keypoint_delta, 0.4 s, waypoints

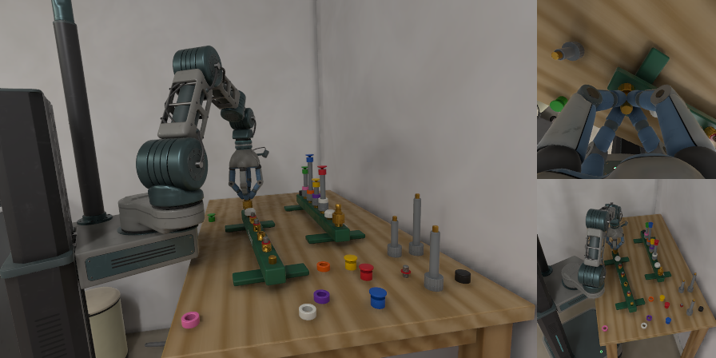R -88 214 1022, 0 100 0, -9 0 -100, 10, tips 0 -14 157, 14 0 157, 0 15 157, -15 0 157. Base. Camera 1150, -1 16 99, 100 6 0

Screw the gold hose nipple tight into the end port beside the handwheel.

R500499499501501517498500484t500491500i510500500m500508500r491500500 B501500500
